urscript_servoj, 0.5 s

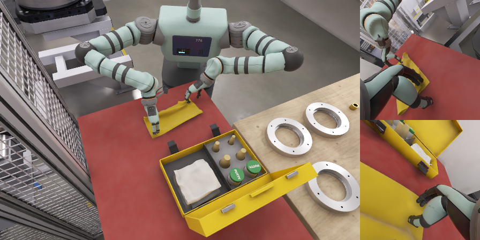R joints 88 67 -77 122 -147 76 -130, 515 -142 13, 0 0 -100, 97 22 0, 34, tips 13 16 104, 18 62 105, 3 62 105. L joints 105 57 -93 144 68 -58 81, 333 22 17, 0 0 -100, -50 87 0, 40, tips 13 -13 105, 18 -65 106, 3 -66 106. Torso joints 194. Base. Camera 1039 -32 792, -59 0 -81, -5 100 3
servoj([1.5290, 1.1745, -1.3458, 2.1214, -2.5740, 1.3315, -2.2702]) # right
rq_move(148) # right
set_thumb([0.013, 0.016, 0.104]) # right
set_index([0.018, 0.062, 0.105]) # right
set_middle([0.003, 0.062, 0.105]) # right
servoj([1.8293, 1.0023, -1.6162, 2.5067, 1.1809, -1.0164, 1.4126]) # left
rq_move(128) # left
set_thumb([0.013, -0.013, 0.105]) # left
set_index([0.018, -0.065, 0.106]) # left
set_middle([0.003, -0.066, 0.106]) # left
set_torso([0.194])
set_base([0.000, 0.000, 0.0000])

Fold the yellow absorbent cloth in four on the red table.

servoj([1.5534, 1.1875, -1.3356, 2.1253, -2.5408, 1.3437, -2.2884]) # right
rq_move(145) # right
set_thumb([0.013, 0.015, 0.104]) # right
set_middle([0.003, 0.064, 0.106]) # right
servoj([1.8765, 1.0146, -1.6009, 2.5078, 1.2449, -1.0066, 1.3968]) # left
rq_move(116) # left
set_thumb([0.013, -0.011, 0.105]) # left
set_index([0.018, -0.067, 0.106]) # left
set_middle([0.003, -0.068, 0.106]) # left
